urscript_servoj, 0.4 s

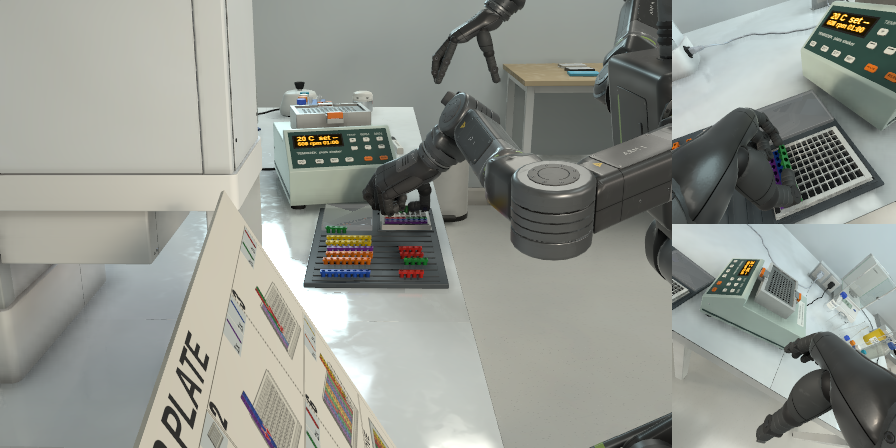R joints 41 131 -8 130 117 -56 31, 344 -343 1060, 0 0 -100, 100 0 0, 96, tips 15 -12 123, 21 106 124, 4 106 125, -13 107 122, -28 104 102. L joints 87 36 -77 119 50 -73 92, 495 14 882, 0 -41 -91, -100 0 0, 19, tips 16 -22 106, 17 -69 107, 6 -43 70, -10 -41 62, -22 -40 56. Torso joints 186. Base. Camera 538 1297 1280, 5 -95 -31, -100 -4 -1
servoj([0.7243, 2.2830, -0.1346, 2.2751, 2.0469, -0.9763, 0.5365]) # right
rq_move(0) # right
set_thumb([0.015, -0.012, 0.123]) # right
set_index([0.021, 0.106, 0.124]) # right
set_middle([0.004, 0.106, 0.125]) # right
set_ring([-0.013, 0.107, 0.122]) # right
set_little([-0.028, 0.104, 0.102]) # right
servoj([1.5253, 0.6339, -1.3485, 2.0793, 0.8712, -1.2733, 1.6004]) # left
rq_move(204) # left
set_thumb([0.016, -0.022, 0.106]) # left
set_index([0.017, -0.069, 0.107]) # left
set_middle([0.006, -0.043, 0.070]) # left
set_ring([-0.010, -0.041, 0.062]) # left
set_little([-0.022, -0.040, 0.056]) # left
set_torso([0.186])
set_base([0.000, 0.000, 0.0000])

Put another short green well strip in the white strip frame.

servoj([1.4767, 0.6217, -1.3413, 2.0620, 0.8251, -1.2107, 1.6300]) # left
rq_move(210) # left
set_index([0.017, -0.066, 0.107]) # left
set_little([-0.021, -0.040, 0.056]) # left
set_base([0.000, 0.000, -0.0002])
